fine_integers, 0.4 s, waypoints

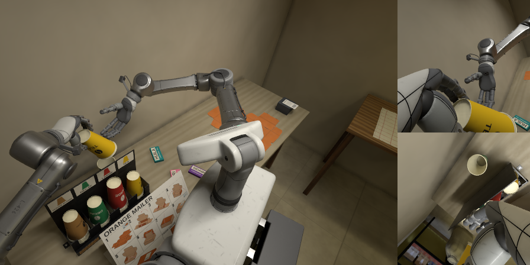R 629 -159 486, 12 99 3, 4 3 -100, 104, tips 9 -10 133, 25 112 135, 7 113 135, -11 113 132. L 571 -31 540, 5 -44 -90, -53 75 -40, 49, tips 13 -18 134, 26 -82 135, 7 -84 135, -11 -45 62. Base. Camera 17 325 1164, 28 -67 -69, -87 -48 12
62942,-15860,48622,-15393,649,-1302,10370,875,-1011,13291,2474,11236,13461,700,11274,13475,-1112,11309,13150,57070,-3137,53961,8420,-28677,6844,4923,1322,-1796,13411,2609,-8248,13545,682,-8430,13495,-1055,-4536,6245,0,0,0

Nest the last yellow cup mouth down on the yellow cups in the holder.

64838,-21669,49380,-20986,613,-1335,10370,898,-955,13337,2471,11234,13461,698,11277,13475,-1108,11305,13117,51659,-11756,47282,4611,-31542,3684,3455,1314,-2545,13349,2559,-7800,13483,667,-8267,13440,-1051,-4496,6273,1,4,1
